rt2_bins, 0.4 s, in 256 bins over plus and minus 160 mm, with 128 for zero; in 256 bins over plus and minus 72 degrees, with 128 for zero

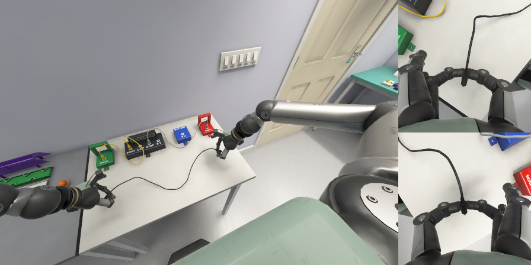R 489 -284 885, 28 38 -88, 90 -43 10, 5, tips 0 -14 127, 23 78 145, 0 8 130, -23 77 145. L 472 209 885, 32 -34 -89, -86 -49 -12, 0, tips 0 11 129, 23 -77 145, 0 -5 131, -23 -83 144. Base. Camera 128 -32 1479, 63 -27 -73, -39 -92 0

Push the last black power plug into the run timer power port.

0 150 147 137 150 124 116 255 128 133 125 128 128 128 128 122 122 128 128 128 141 99 136 105 123 145 255 128 128 128 128 128 128 128 130 127 128 128 128 128 128 128
